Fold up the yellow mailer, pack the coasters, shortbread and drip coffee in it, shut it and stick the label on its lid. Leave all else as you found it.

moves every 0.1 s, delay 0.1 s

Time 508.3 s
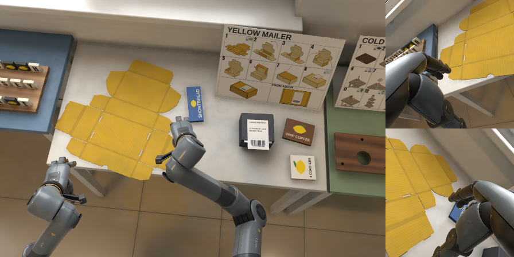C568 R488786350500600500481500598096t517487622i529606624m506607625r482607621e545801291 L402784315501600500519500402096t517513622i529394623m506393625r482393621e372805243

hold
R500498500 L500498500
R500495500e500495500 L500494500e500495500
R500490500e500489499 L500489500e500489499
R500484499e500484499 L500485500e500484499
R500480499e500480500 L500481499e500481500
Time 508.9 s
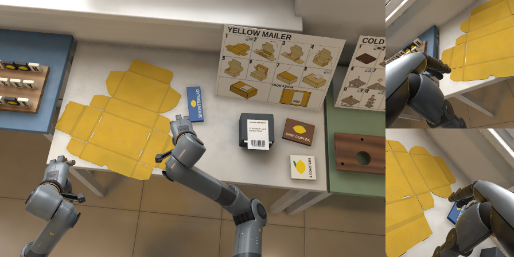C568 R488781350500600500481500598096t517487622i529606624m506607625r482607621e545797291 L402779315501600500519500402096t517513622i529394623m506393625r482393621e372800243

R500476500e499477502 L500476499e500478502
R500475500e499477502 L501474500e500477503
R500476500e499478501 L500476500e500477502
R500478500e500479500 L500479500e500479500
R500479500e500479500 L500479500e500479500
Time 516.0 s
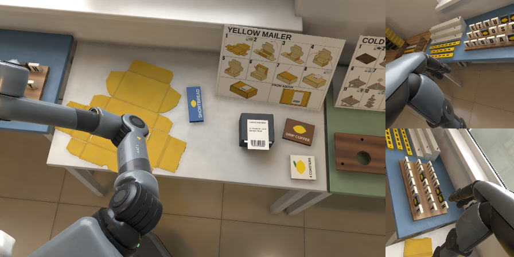C568 R377733371501600500441500581096t517487622i529606623m506607625r482607621e455749342 L315732303501600500559500419096t517513622i529394623m506393625r482393621e318752225

B500500419
B500500418
B500500419
B500500421
B500500424
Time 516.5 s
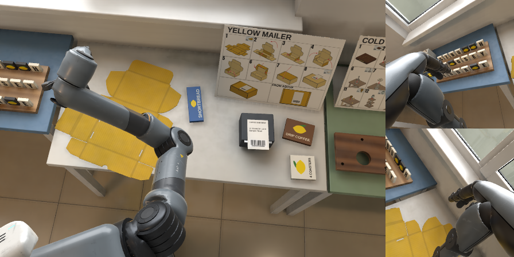C568 R423733382500600500468500595096t517487622i529606623m506607625r482607621e488749331 L343732336501600500532500405096t517513622i529394623m506393625r482393621e322752260

B500500427
B500500431
B500500437
B500500445
R499500499 B500500453
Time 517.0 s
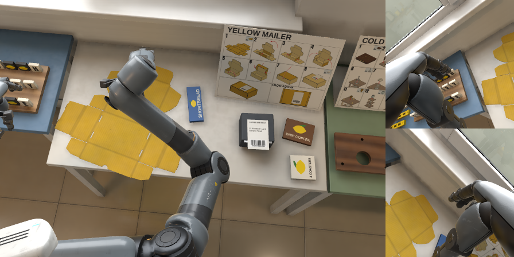C568 R464733380500600500495500600096t517487622i529606623m506607625r482607621e513749313 L375731357500600500506500400096t517513622i529394623m506393625r482393621e334752290

B500500460
B500500469
R499499500 L499500500 B500500478
L498500500 B500500487
R498500501 L497500499
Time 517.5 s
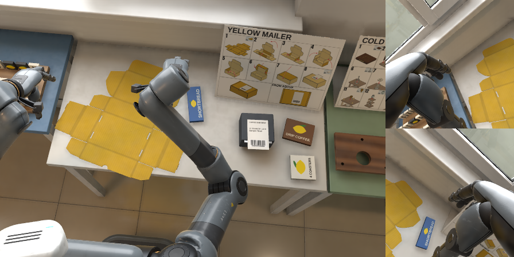C568 R485733374500600500510500600096t517487622i529606623m506607625r482607621e524749300 L394731365500600500491500400096t517513622i529394623m506393625r482393621e344752304

hold
hold
hold
hold
R500523497499502500500t500501500i500499500m500499500r500499500 L499521509499502500500t500499500i500501500m500501500r500501500e483497488
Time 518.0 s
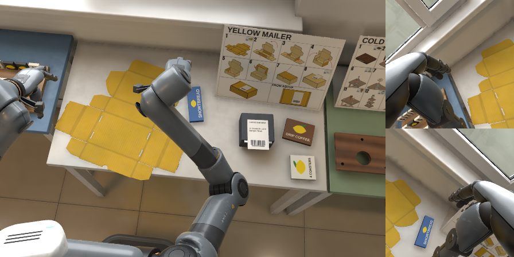C568 R485733374500600500510500599096t517487622i529606623m506607625r482607621e524749301 L393732364501600500491500400096t517513622i529394623m506393625r482393621e344752304

R498547494498505501500t500506502i499494501m500493500r501493500 L496542519498504501500t500494502i499506501m500507500r501507500e470494477
R497556493498506501500t500511502i499489501m500488500r501488500 L494550522498505501500t500489502i499511501m500512500r501512500e478499478
R498555493498505500500t500514501i499486501m500488500r501489500 L495550522499505500500t500486501i499514501m500512500r501512500
R499555492498505500500t500513500i499487500m500488500r501489500 L496550522499505500500t500487500i499513500m500512500r501512500
R499555492498506501500t500510499i499488500m500488500r501488500 L496549522498505500500t500490499i499512500m500512500r501512500
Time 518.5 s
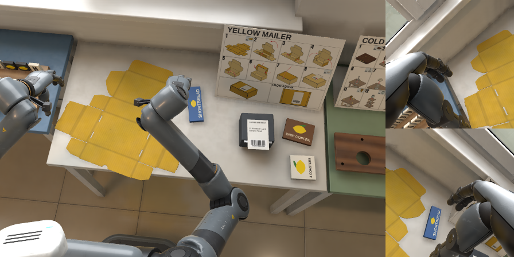C568 R484756371500600497517503598081t517498624i528595625m506596625r483596621e525760290 L391751373499600497484497401081t517502624i528405625m506404625r483404621e335752295

R498555493498506501500t500510500i499489500m500488500r501488500 L495549522498505500500t500490500i499511500m500512500r501512500e508514493
R498555493498505501500i500495500m500495500r500495500 L495551522499505500500i500505500m500505500r500505500
R498555493498505501500t500506500i500496500m500495500r500495500 L496551522499505501500t500494500i500504500m500505500r500505500
R498555492498505501500t500505500m500499500 L496550522499505501500t500495500m500501500
R498554493498505500500t501516498i499491499m500495499e498511482 L495549522499505501500t501484498i499509499m500505499
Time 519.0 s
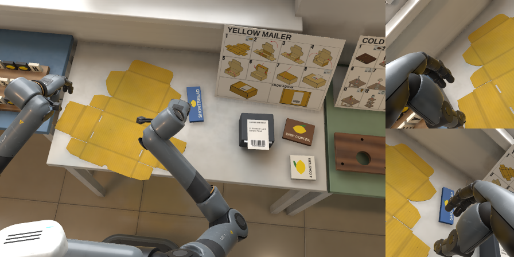C568 R483786367497600493528508596054t517511624i527581625m506583625r484583621e524770276 L389778386498600493475493404054t517489624i527419625m506417625r484417621e338758292

R498551494498505500500t500501500i500498500m500499500e497508485 L495549522499504500500t500499500i500502500m500501500
R499543495499504501500i500501500m500499500e497507488 L496548521499504500500i500499500m500501500
R499535497 L496546518499505501500
R500530498 L497540512
R500525499i500501500 L499532506501501500500i500499500
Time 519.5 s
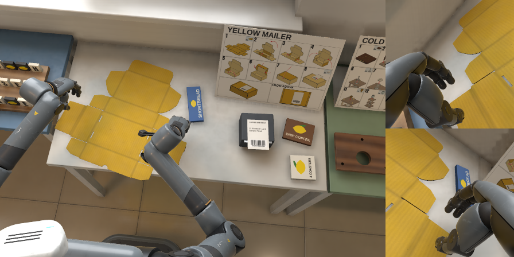C568 R483812364496599490535511593048t517515624i526579625m506580624r484581621e523774269 L387804397496599489466489407048t517485624i526421625m506420624r484420621e345761296

R500515499 L499528501
L500525499
R500500500 L500515500
hold
L500500500
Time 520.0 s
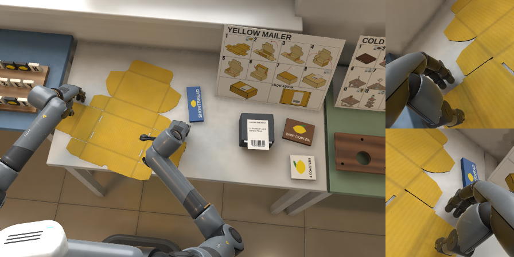C568 R483819364496599490534510593049t517514624i527580625m506580624r484581621e522775267 L387818399496599490465489407049t517486624i527420625m506420624r484420621e349763296

hold
hold
R500502499 L500501500
R500504499 L500504500
R500504499 L501505500
R499504499 L501504500
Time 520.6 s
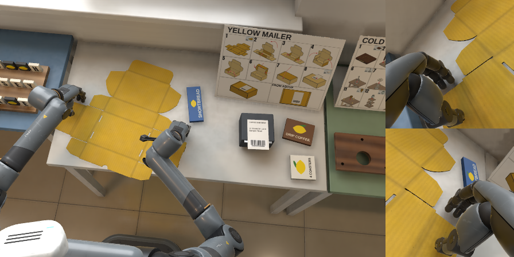C568 R483820364496599490535510593049t517514624i527580625m506580624r484581621e522775267 L387819399496599490465489407049t517486624i527420625m506420624r484420621e349764296

R499504499 L501504500
R499504499 L500505499
R499505499 L499504495i500498500
R499505497 L498504491
R497505494499500500500 L498504493
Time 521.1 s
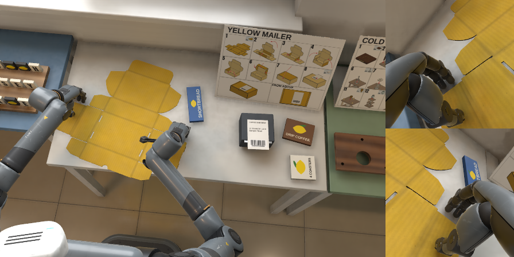C568 R483821363496600491535510593049t517514624i527579625m506580624r484581621e521776266 L387820398497600491466491407049t517486624i527420624m506420624r484420621e349764296

R496504491 L498503495i500501501
R498503489498498500500 L497503488498499500500
R500503489498496500500 L496503478499496500500i500503501
R502503489499495500500 L496503473499495501500i500504500
R503502489499495500500i500497500m500499500 L498502472498495501500i500504500
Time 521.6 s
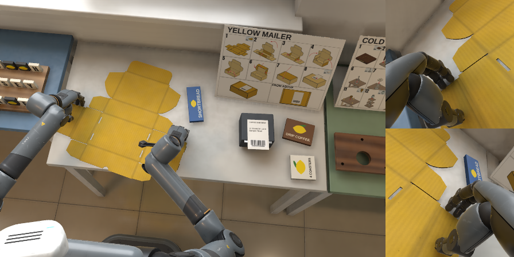C568 R482821360497600491532509594051t517514624i527582625m506581624r484581621e523776263 L386820393498600491468491406051t517486624i527417625m506419624r484420621e346766290

R505502489498495500500m500499501 L500502473498496501500i500504499
R507502490499495500500 L501501473499496500500
R508502489499495500500i500498500 L502501472499495500500i500503499
R509502489499495500500 L504500472499495500500i500502500
R510503489499496500500 L507501473499495500500i500501500
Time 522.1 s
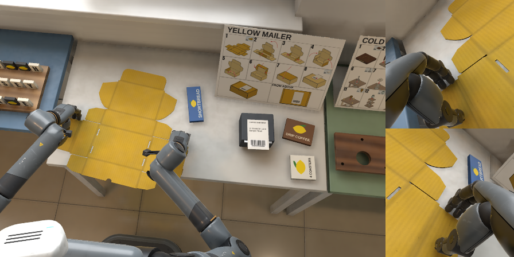C568 R484821354498600491523509597049t517514624i526579625m506580625r484581621e528775258 L385820378498600491477490403049t517486624i526421624m506420624r484420621e341769277

R511502489499496500500i500501500 L508501473499495501500
R513502489499495500500 L510501472499496501500
R515502489499495500500 L512501472499496500500i500500501
R516502489499495500500 L513501472499495500500i500499500
R515502489499496500500 L512501474499496500500i500499500
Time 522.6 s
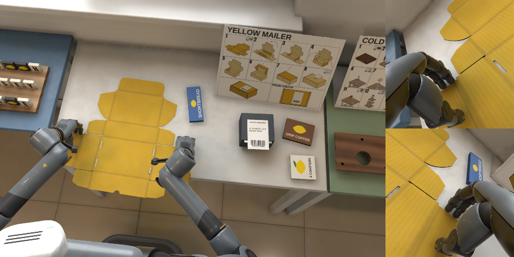C568 R490821349499600491514510599049t517514624i527580625m506580625r484581621e534772251 L390820363499600490486490401049t517486624i526422625m506420624r484420621e341773265

R510502493499498500500m500500499 L508501484499498500500i500499500
hold
hold
L500501500i500499500
R501500499t500503500i500497500m500498500r500497500 L500499500
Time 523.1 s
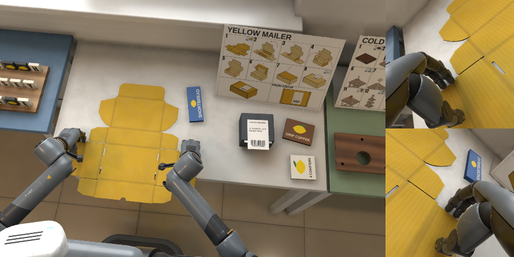C568 R494821346499600490510510599049t517514624i527580624m506579624r484581621e537770248 L393820356499599490490490401049t517486624i526421625m506419624r484420621e342774260

R500489500t500505500i500495500m500496500r500495500 L503490502
R498479500501500500500r500495500 L507480504500503500500i500499500
R489480489507499500500t500504500i500495500m500496501r500495500 L512483502501509499500
R479489474512498500500t499500500i500499500m500501501 L514493500501515499500
R472495465515498499500t500510499i500495500m500498500 L515498498501518499500
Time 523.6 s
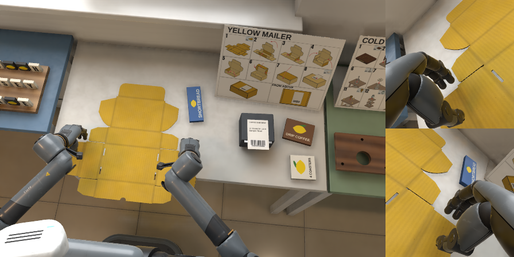C568 R492815344499600494509506599040t517519624i526575625m506576624r485575621e538770245 L396814357499599490484490402050t517486624i527420625m506419624r484420621e341773263

R468498461516498499500t500501500i500499500m500497500r500499500e490501454 L516499498501519499500
R466502462516497499500t501507499i500496499m500496499 L516500498501519498500
R466505464517497499500t500497500i500501500m500498500 L515500499501518498500
R466505463517498500500 L515500499501518498500
R465503460517497500500e482491457 L515500498501518499500
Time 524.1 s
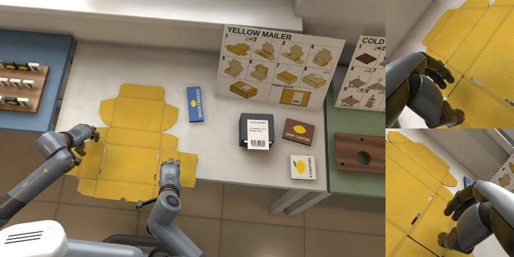C568 R476814326501597524505476597031t517524623i526571624m506572624r485573621e531770221 L405814356498600493450493413050t517486624i527420625m506419624r484420621e338770268

R467500458517497499500e490487464 L516500498501518499500
R471499460516497500500e496487474 L516500499501518498500
R475508473515498500500e498496491 L515501499501518498500
R478519486514499500500 L515500499501518498500
R480525493514499501500 L515500499501518499500
